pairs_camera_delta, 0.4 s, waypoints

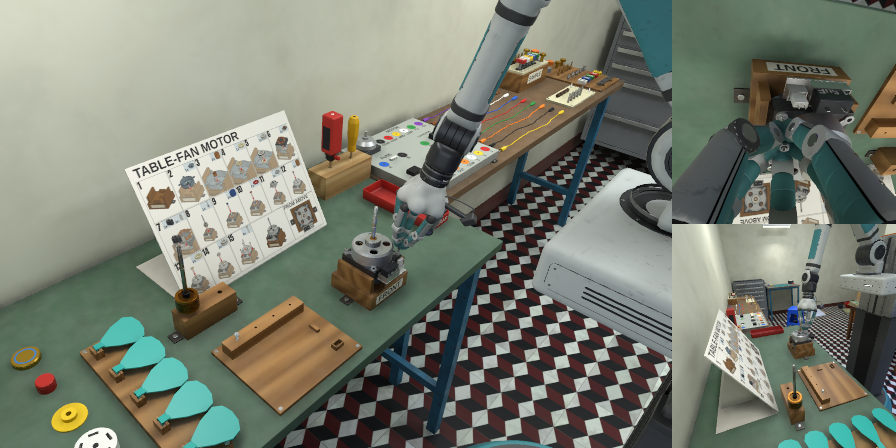R 137 33 1085, -33 79 52, -94 -25 -22, 0, tips 0 -8 147, 7 -3 149, 4 6 147, -5 4 150, -7 -2 147. Base. Camera 761, 4 -82 -57

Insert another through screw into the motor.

position x=+0 y=+1 z=+2 thumb thumb_x=+0 thumb_y=+11 thumb_z=-6 index index_x=-17 index_y=+5 index_z=-11 middle middle_x=-6 middle_y=-8 middle_z=-6 ring ring_x=+12 ring_y=-18 ring_z=-13 little little_x=+10 little_y=+4 little_z=-6
